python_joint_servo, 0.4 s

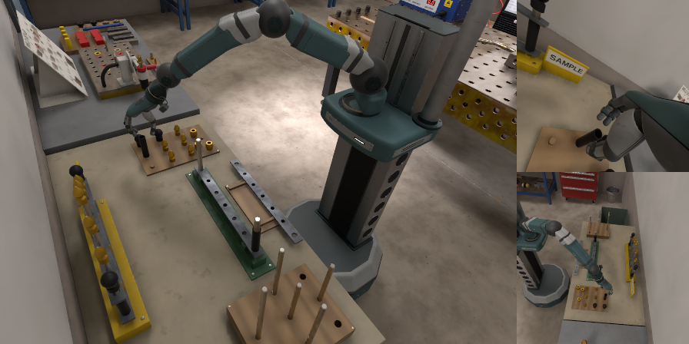R joints 33 57 70 17 0, 677 -380 133, -1 0 -100, 84 -54 -1, 43, tips 15 18 124, 24 75 125, 6 76 125. Torso joints 628. Base. Camera 881 586 837, -43 -59 -69, -83 55 5
arm.servo_j([0.572, 0.997, 1.214, 0.293, -0.003])
arm.gripper.move(0.043)
arm.move_thumb(0.015, 0.018, 0.124)
arm.move_index(0.024, 0.075, 0.125)
arm.move_middle(0.006, 0.076, 0.125)
torso.move(0.628)
base.move(0.000, 0.000, 0.000)

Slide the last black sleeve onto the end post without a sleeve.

arm.servo_j([0.594, 1.055, 1.131, 0.310, -0.002])
